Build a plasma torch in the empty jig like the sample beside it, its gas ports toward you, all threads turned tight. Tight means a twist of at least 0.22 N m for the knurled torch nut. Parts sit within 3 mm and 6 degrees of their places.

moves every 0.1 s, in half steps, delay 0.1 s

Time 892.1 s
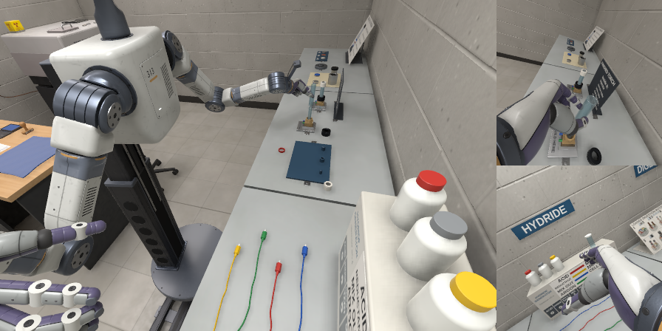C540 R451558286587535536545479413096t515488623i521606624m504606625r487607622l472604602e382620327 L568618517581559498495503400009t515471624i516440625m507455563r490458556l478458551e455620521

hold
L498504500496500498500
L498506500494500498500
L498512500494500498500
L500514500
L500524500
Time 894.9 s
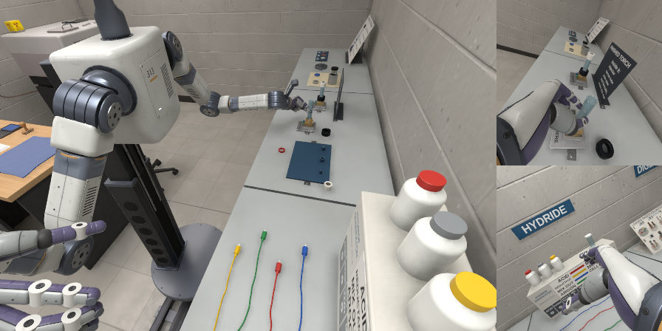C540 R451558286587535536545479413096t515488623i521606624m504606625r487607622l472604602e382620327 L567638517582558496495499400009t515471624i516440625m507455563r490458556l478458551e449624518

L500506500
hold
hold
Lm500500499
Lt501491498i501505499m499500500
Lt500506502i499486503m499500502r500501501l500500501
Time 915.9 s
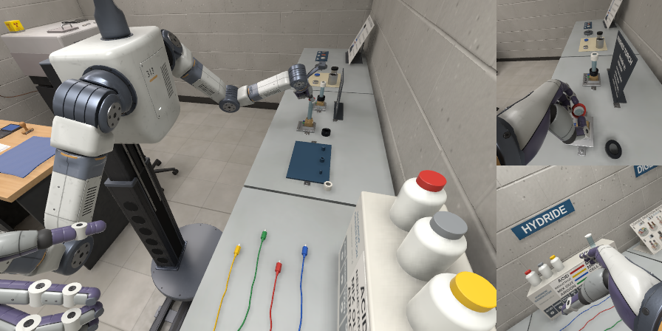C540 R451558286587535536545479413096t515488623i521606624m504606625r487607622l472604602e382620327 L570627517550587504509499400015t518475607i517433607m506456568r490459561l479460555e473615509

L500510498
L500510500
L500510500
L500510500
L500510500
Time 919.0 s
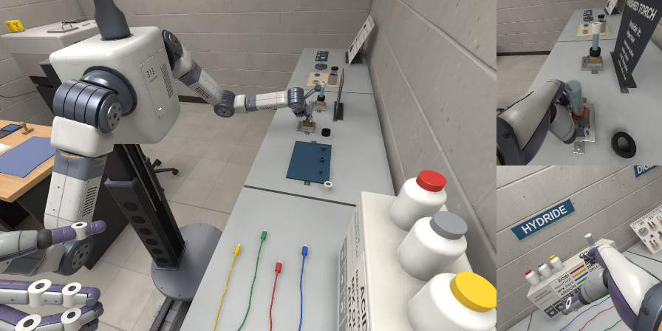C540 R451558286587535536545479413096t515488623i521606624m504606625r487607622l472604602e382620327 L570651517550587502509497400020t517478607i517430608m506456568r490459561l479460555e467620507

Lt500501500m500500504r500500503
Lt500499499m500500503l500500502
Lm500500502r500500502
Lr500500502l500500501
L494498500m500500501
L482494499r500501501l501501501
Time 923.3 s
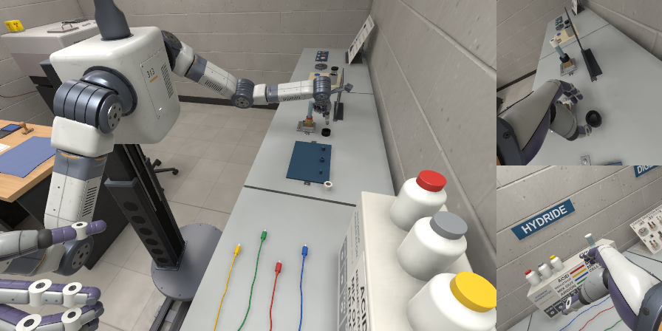C540 R451558286587535536545479413096t515488623i521606624m504606625r487607622l472604602e382620327 L585643500521598497483501401055t515488625i524418626m506418625r490460566l479461559e490604494

hold
hold
hold
L502512500
L504526500
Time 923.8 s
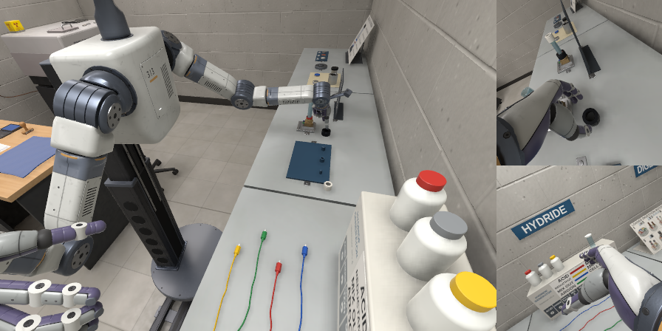C540 R451558286587535536545479413096t515488623i521606624m504606625r487607622l472604602e382620327 L586647500520598497483500401056t515489625i524417626m506418625r490460566l479461559e489604494

L504536498
L504538498
L504536500
L504530500500502498500t500495500i500505500m500505500
L504522498
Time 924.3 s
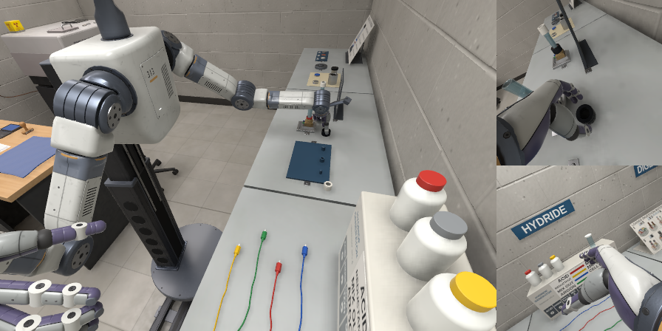C540 R451558286587535536545479413096t515488623i521606624m504606625r487607622l472604602e382620327 L587656499520598497483500402056t515489625i524418626m506418625r490460566l479461559e490604491

L502518498t500495500i500505500m500505500
L502510500t500496500i500505500m500505500
Lt500496500i500505500m500505500
Lt500496500i500506500m500505500
Lt500495500i500506500m500505500
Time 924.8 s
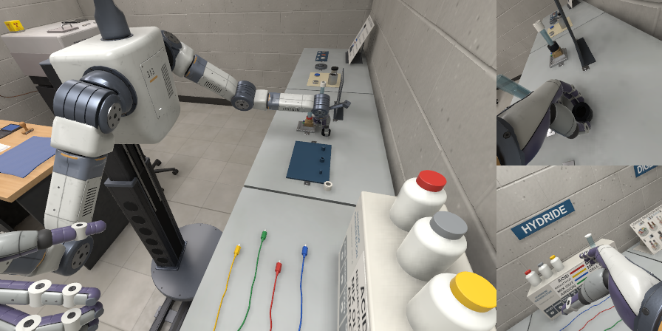C540 R451559286587535536545479413096t515488623i521606624m504606625r487607622l472604602e382620327 L587659499521598497482501402040t515482625i524426626m506427625r490460566l479461559e490604490

Lt499500500i500506500m500501500
Lt500495499i500502499m500502499
Lt501488498i499504499m500504499r500499498l500500498
Lt502483496i499505498m500506498r500500497l501500497
Lt501487498i499505499m500505499r500500497
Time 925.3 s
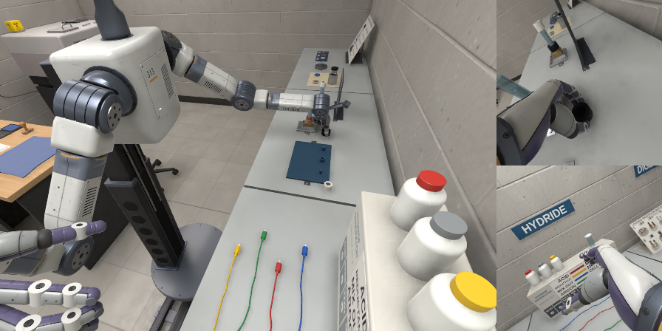C540 R451558286587535536545479413096t515488623i521606624m504606625r487607622l472604602e382620327 L587659499521598497482500402036t515480624i524429625m506428625r490460565l478461558e490604490

L500486500t501487498i499507499m500507498r500500497l501499497e502494508
L500464500t501488498r500500497e501494514
L500436500500502500500r500500497l500500498
L500416500500504500500r500500497l500500498
L498400502500506500500
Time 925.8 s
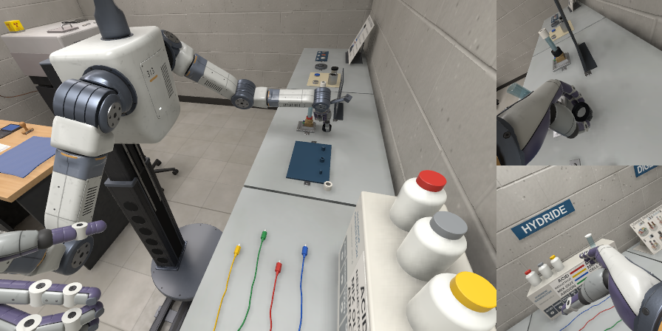C540 R451559286587535536545479413096t515488623i521606624m504606625r487607622l472604602e382620327 L587650499521598496481501402035t515479624i524429626m506428625r490460560l479460554e490604493

L496392502500508500500t501486497i499507498r500499497l500499498
L485392513500508500500i499508498m500508498
L470402531500508502500t501484497i499509498
L452420550500508502500t502482496m499509497r499499499l500499499e477504565
L437442563498508500500e460514576
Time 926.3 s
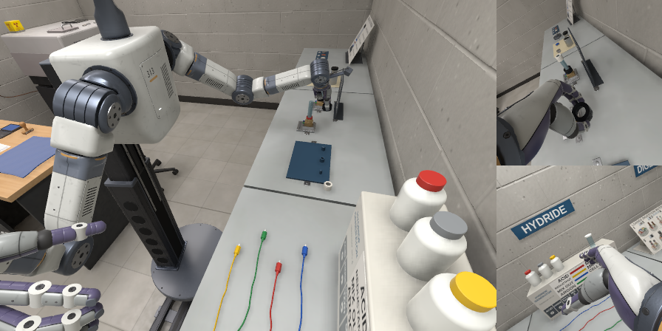C540 R451559286587535536545479413096t515488623i521606624m504606625r487607622l472604602e382620327 L583624503521598495475501403035t515480624i524430625m507429625r490459557l478459552e490602500

L433460565498506500500r500499499e452518574
L439474559500506500500i499509498r500498499
L458494540
L479516519t501485497i499508498m500507498
L496526504t500487498i499506499m501506499
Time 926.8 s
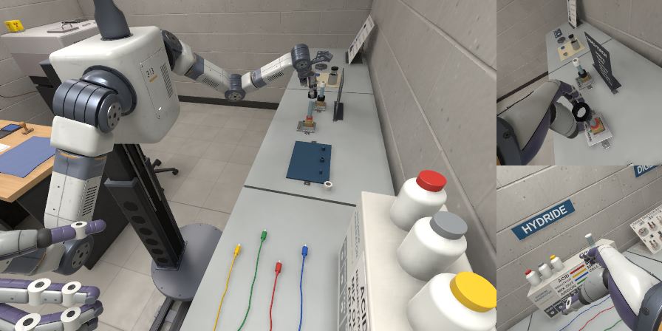C540 R451558286587535536545479413096t515488623i521606624m504606625r487607622l472604602e382620327 L569617517521598494470500405035t516479624i524429625m506429625r490457556l478458551e479606516

L500516500500500502500
L502504500m500506498
L500500500
hold
hold
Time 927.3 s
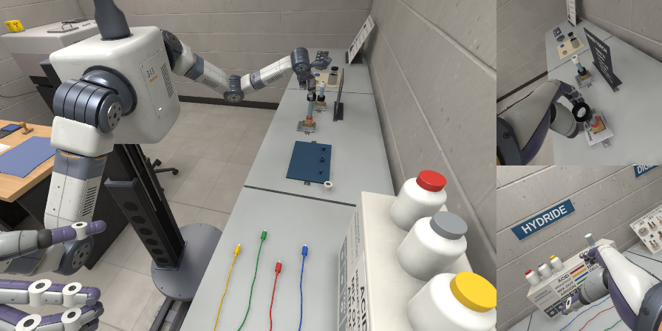C540 R451558286587535536545479413096t515488623i521606624m504606625r487607622l472604602e382620327 L569620517520598494470500405035t515480625i524429626m506429625r490457556l478458551e478607517

L502502498
L502506498
L502512498502500500500
L500516500
L500522500
L500530500
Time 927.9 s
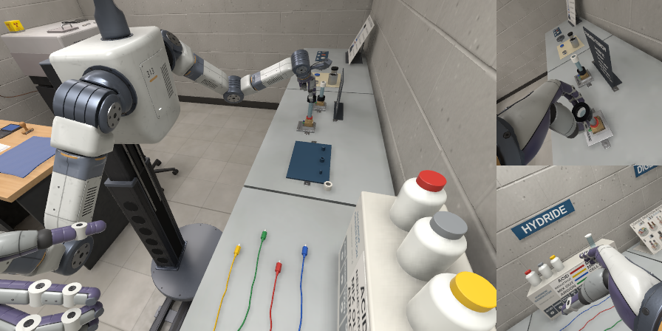C540 R451558286587535536545479413096t515488623i521606624m504606625r487607622l472604602e382620327 L569622516520598495470501405035t515480625i524429626m506429625r490457556l478458551e478607516

L500540500
L500546500
L498550500
L498550500
L500544500
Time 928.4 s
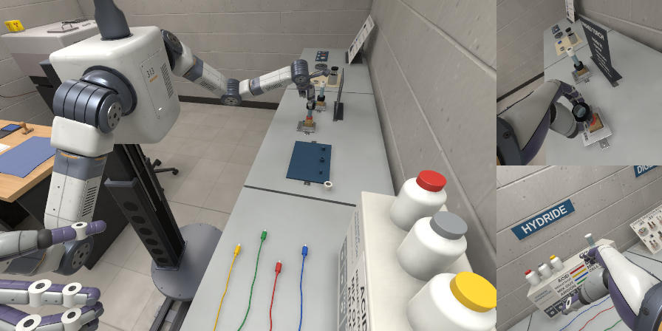C540 R451558286587535536545479413096t515488623i521606624m504606625r487607622l472604602e382620327 L569632516520598495470501405035t515480625i524429626m506429625r490457556l478458551e475611515

L500538500
L500530500
L500522500
hold
hold
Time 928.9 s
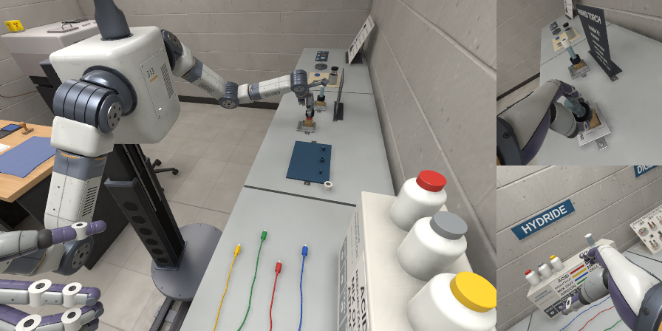C540 R451558286587535536545479413096t515488623i521606624m504606625r487607622l472604602e382620327 L569641517520598495470501405035t515480625i524429626m506429625r490457556l478458551e472613514

L500500500
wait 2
Lt502487497
L500504500500500502500
L500508500
L500510500e500498504
L500512500
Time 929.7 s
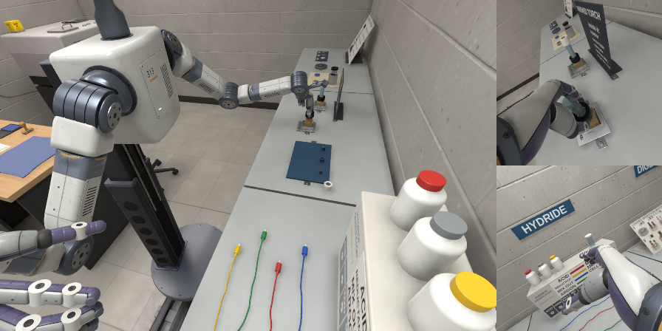C540 R451558286587535536545479413096t515488623i521606624m504606625r487607622l472604602e382620327 L569643517519598495470501405035t516480624i524429626m506429625r490457556l478458551e473613514

L500512500
L500512500
L500510500
L500508500
hold
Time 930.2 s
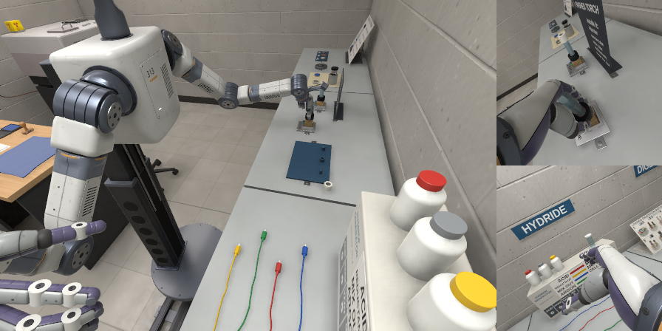C540 R451558286587535536545479413096t515488623i521606624m504606625r487607622l472604602e382620327 L569646517519598495470501405035t516480624i524429626m506429625r490457556l478458551e472614514

L500502500
hold
hold
hold
L500502500500518500500t500485497i499508498m500507498
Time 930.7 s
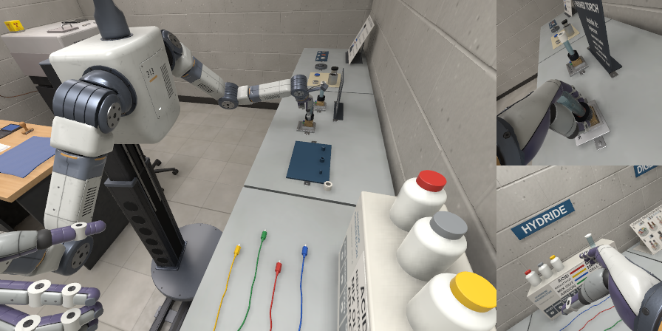C540 R451558286587535536545479413096t515488623i521606624m504606625r487607622l472604602e382620327 L569646516519598495470501405035t516480624i524429626m506429625r490457556l478458551e472614514

L500502502500538500500
L500502504500560500500t500484497
L500502504498574500500t500482496i499509498m500508498
L500502504500582500500t500480496i499510498m500509498e461476570
L502502504500584500500t500479495i499511498m500510497
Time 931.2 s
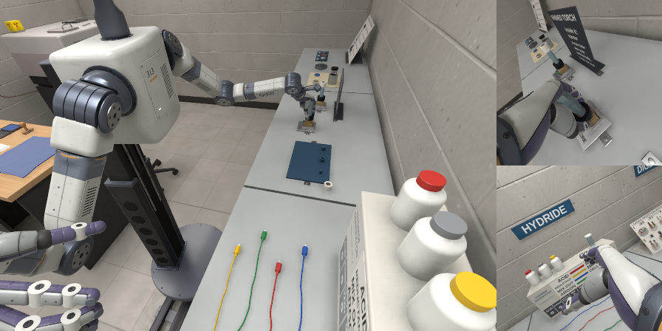C540 R451559286587535536545479413096t515488623i521606624m504606625r487607622l472604602e382620327 L569646516516598488438501422035t516480624i524429625m506429625r490457556l478458551e466613523

L502502502500584500500
L502502502498584500500
L502502504498584500500
L502502504500582500500t500485497i499508498m500508498
L500502504500570500500t500495499i500503499m500503499
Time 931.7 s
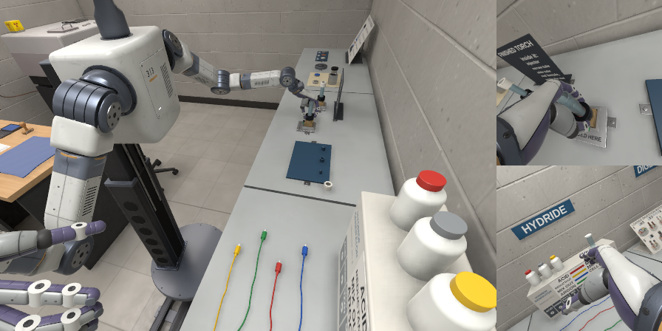C540 R451559286587535536545479413096t515488623i521606624m504606625r487607622l472604602e382620327 L569646516504598480402500482035t516479624i524429626m506429625r490457556l478458551e462604536

L500502502500554500500t500501500i500499500m500499500
L500502502500532500500t500503500i500497500m500497500
L500502502498510500500t499505500i500495500m500495500
L500502502494482502500t499506500i499492500m500493500r500502504l500501501
L500500504488456503500t499503500i499494500m500495500r500501503l501502505
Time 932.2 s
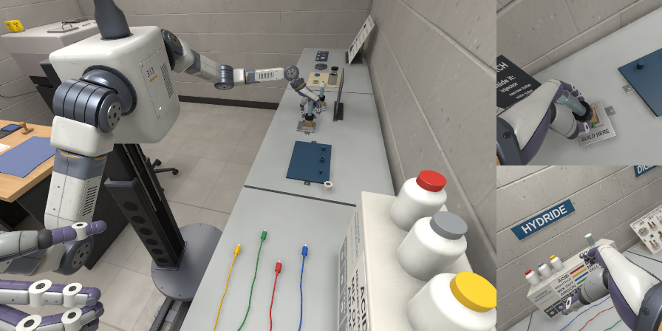C540 R451559286587535536545479413096t515488623i521606624m504606625r487607622l472604602e382620327 L569646517496598480402501521042t516482624i524425626m506426625r490457556l478458551e466600536

L498500506482432501500i499498500m500498500r500502507l500501504
L496500506478414497500i500501500r500501504l500501503
L494502502474406493500r500500504l500500502
L492502500475404489500r500500502
L492502498477402485500r500500502l501500502
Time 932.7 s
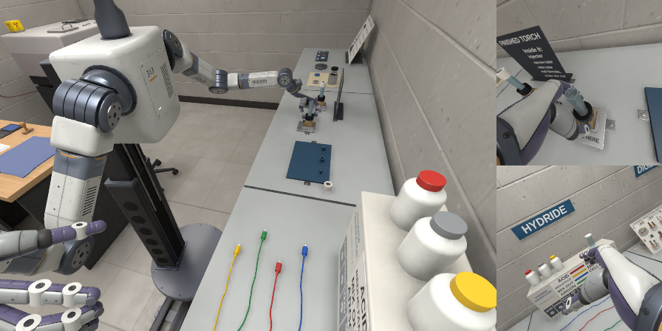C540 R451558286587535536545479413096t515488623i521606624m504606625r487607622l472604602e382620327 L569646518513594467407500463049t515485624i524421626m506421625r490459563l478460556e458606537

L492502496483402483500r500500502
L494502494491400488500r500500502l500500502
L496502492496400494500r500501501l500500502
L498502490500402500500r500501501
L501502488500402502500
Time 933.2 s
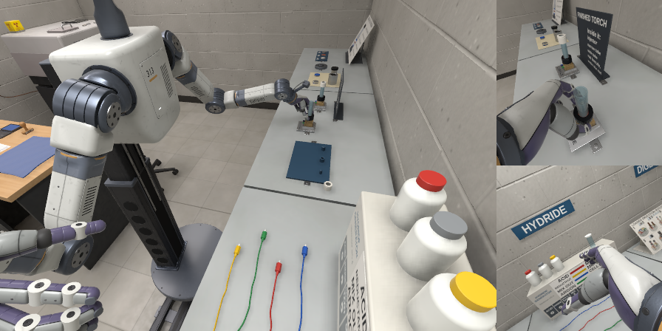C540 R451558286587535536545479413096t515488623i521606624m504606625r487607622l472604602e382620327 L569646518547586483466500406049t515485624i524421626m506421625r490459566l478461559e456622516

L503500486500400502500
L503500486500402502500e599460403
L505500488500404502500e604438417
L506500490500408502500t500496500i500504500m500504500
L506498490500422502500t500495500i500505500m500505500
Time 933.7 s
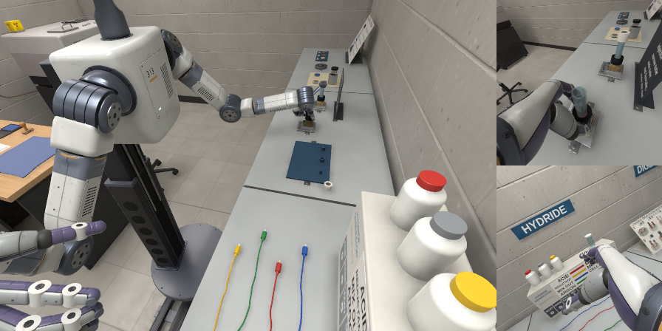C540 R451559286587535536545479413096t515488623i521606624m504606625r487607622l472604602e382620327 L569647517545586523548499412049t515486624i524421626m506421625r490460566l478461560e478617491

L504498490500438502500t500495500i500506500m500505500
L500498494500462502500t500496500i500506500m500505500
L498498498500482500500t500496500i500506500m500505500
L498502500500496500500t500501500i500506500m500501500
Lt500494499i500503499m500502499r500500499
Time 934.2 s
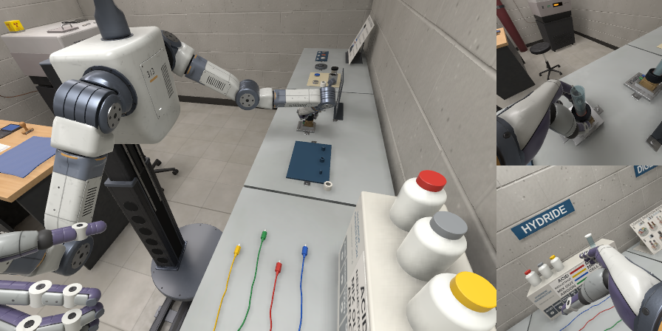C540 R451559286587535536545479413096t515488623i521606624m504606625r487607622l472604602e382620327 L569646516529586541582500443038t515481625i524429626m506428626r490460566l478461560e494599481

Lt501485497i499505498m500505498r500500497l501500498
Lt502477495i499508498m499509497
L500500500t502479495i499509498r500500497l501500497
L498500502500514500500t502479495i498511498m500510497r500500497
L496500504500534500500r500500497l500500498
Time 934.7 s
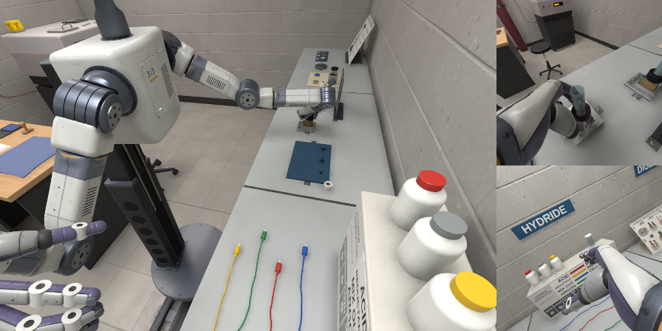C540 R451559286587535536545479413096t515488623i521606624m504606625r487607622l472604602e382620327 L569647516529587541582500442035t515479624i524430625m506428625r490460563l479460557e495599481

L496500506500558500500r500500497l500500498
L496500508500576500500
L496500510500586500500r500499497l500499498e401582569
L496500508500588498500e404562581
L498500508500590498500t500479495r500499498l500499498e408544590
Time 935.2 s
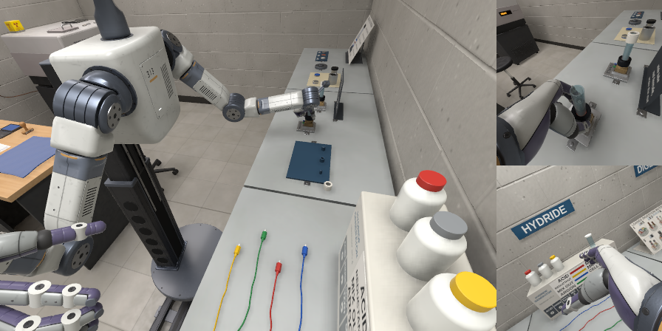C540 R451559286587535536545479413096t515488623i521606624m504606625r487607622l472604602e382620327 L569647516545587521544499410035t516480624i523430626m506429625r490460559l479460554e477618491

L500500510500590500500e417524592
L502500510500590500500r499499498l500499498e425508596
L502500510500588498500e435492601
L504500510500588498500e447476604
L504502508500590500500i499510497r500498499e463458602
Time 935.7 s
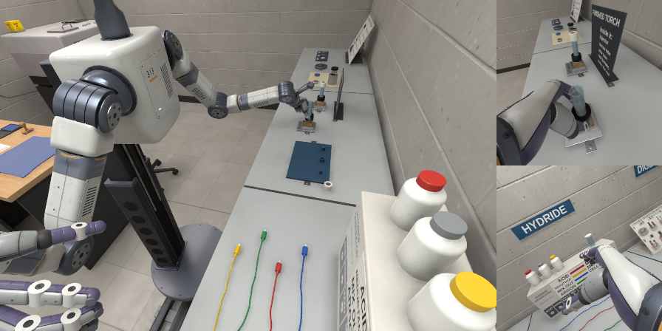C540 R451559286587535536545479413096t515488623i521606624m504606625r487607622l472604602e382620327 L569647517547587484468500405035t516479624i523430626m507429625r490459556l478458551e457623514

L506502508498590500500e479442599
L506502508498588500500e498432590
L506500508498584500500e515432571
L508500508498580500500e532442544
L508500506498578502500e549450518
